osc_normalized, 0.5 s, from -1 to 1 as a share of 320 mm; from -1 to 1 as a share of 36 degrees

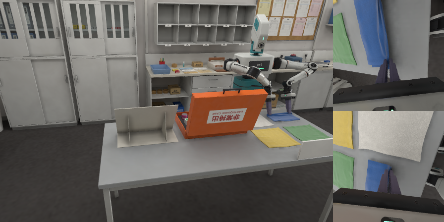R 342 54 27, 40 0 -91, -91 0 -40, 6. L 342 253 27, 41 0 -91, -91 -1 -41, 7. Base. Camera 1871 -1205 823, -89 19 -41, 20 98 1

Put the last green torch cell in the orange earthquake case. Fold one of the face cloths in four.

[-0.003, -0.001, 0.000, 0.000, 0.000, 0.000, 0.48, 0.000, 0.000, 0.000, 0.000, 0.000, 0.000, 0.47, 0.000, 0.000, 0.000]
